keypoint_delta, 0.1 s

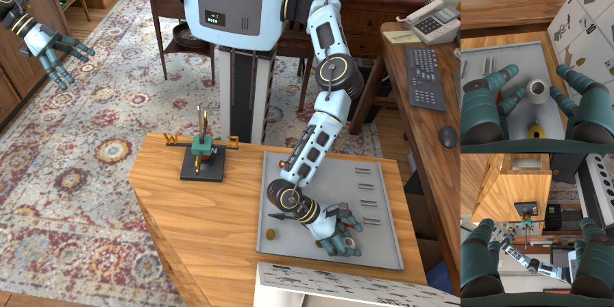R -418 516 762, 64 76 -9, 13 0 99, 112, tips 19 -66 131, 19 66 131, -19 66 131, -19 -66 131. L 306 742 362, 80 55 -25, -30 0 -95, 49, tips 19 33 131, 19 -33 131, -19 -24 133, -19 25 133. Base. Camera 1584, 1 75 66, 100 -1 0

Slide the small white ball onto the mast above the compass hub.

R500500501500499499500500499i500500500m500500500r500500500 L469459541481501475501500477t500500500i500500500m500511498r500489498
